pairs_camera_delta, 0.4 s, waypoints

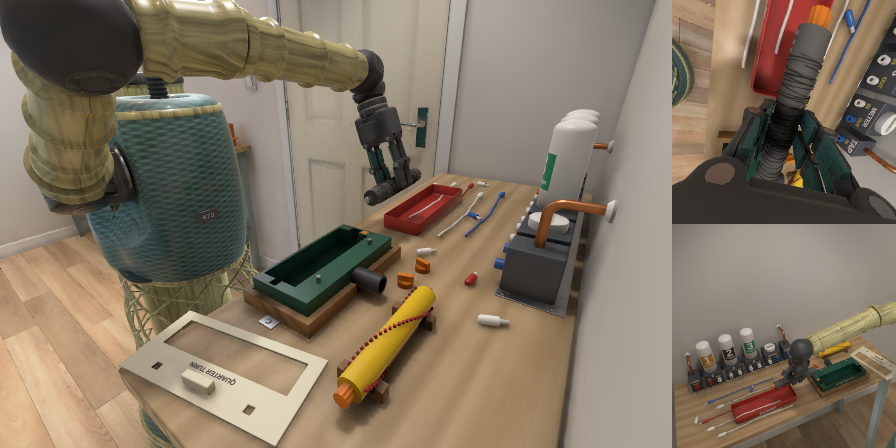R 127 -98 710, 31 93 18, 73 -11 -67, 36. Camera 335, -3 -91 -41

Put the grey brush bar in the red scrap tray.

position x=+106 y=-28 z=+119 rotation rx=+0.5 ry=-0.1 rz=+0.1 grip=-36
